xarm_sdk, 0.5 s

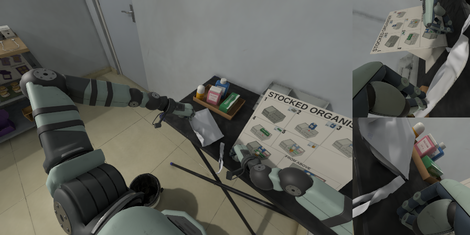R 488 -8 763, 21 12 -97, 82 51 25, 0, tips 13 38 102, 21 42 105, 4 41 105, -8 35 51. L 495 229 861, 49 -15 -86, -35 87 -35, 0, tips 13 -31 106, 20 -39 104, 4 -39 106, -8 -36 47. Base. Head 35 48. Camera 118 46 1327, 55 38 -75, 57 -82 0
right.set_servo_cartesian([487.7, -7.9, 763.2, 165.7, 0.5, 121.7])
right.set_gripper_position(0)
right.move_thumb(13.0, 38.1, 102.2)
right.move_index(20.7, 42.4, 105.4)
right.move_middle(4.4, 41.2, 104.8)
right.move_ring(-8.4, 34.9, 51.3)
left.set_servo_cartesian([494.8, 228.7, 861.1, -158.0, 21.8, -149.7])
left.set_gripper_position(0)
left.move_thumb(13.0, -31.1, 105.7)
left.move_index(20.1, -38.8, 104.4)
left.move_middle(3.9, -38.8, 106.0)
left.move_ring(-8.4, -35.9, 47.0)
base.move(0.0, 0.0, 0.0)
head.move(34.9, 48.1)

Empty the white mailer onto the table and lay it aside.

right.set_servo_cartesian([487.7, -7.9, 763.2, 165.7, 0.4, 121.7])
right.move_thumb(13.1, 38.5, 101.9)
right.move_index(20.3, 40.7, 105.1)
right.move_middle(4.5, 41.0, 104.6)
right.move_ring(-8.4, 34.9, 51.2)
left.set_servo_cartesian([502.5, 222.7, 883.4, -164.7, 25.7, -153.7])
left.move_thumb(14.0, -47.3, 100.1)
left.move_index(18.3, -34.5, 102.4)
left.move_middle(4.9, -33.1, 102.9)
left.move_ring(-8.4, -35.9, 46.9)
base.move(0.2, 0.0, 0.0)
